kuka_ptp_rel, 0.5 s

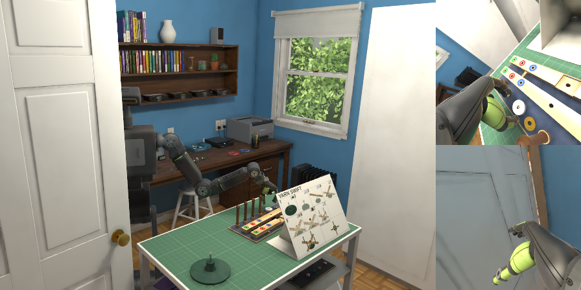R joints 67 78 -9 139 -112 87 -74, 391 -281 536, 70 51 -50, 69 -66 29, 96, tips 15 -12 123, 21 106 124, 4 106 125, -13 107 122, -28 104 102. L joints 14 30 66 86 -19 -87 27, 200 745 73, 0 -1 -100, 19 -98 1, 51, tips 15 -14 124, 23 -80 126, 6 -80 125, -10 -40 66, -22 -39 59. Torso joints 461. Base. Camera 1803 33 886, -93 24 -27, 25 97 1

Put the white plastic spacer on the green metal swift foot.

L: PTP_REL {A1 -0.36, A2 -0.74, A3 0.19, A4 -0.82, A5 -0.06, A6 1.53, A7 0.51}
L: GRIP(52.5)
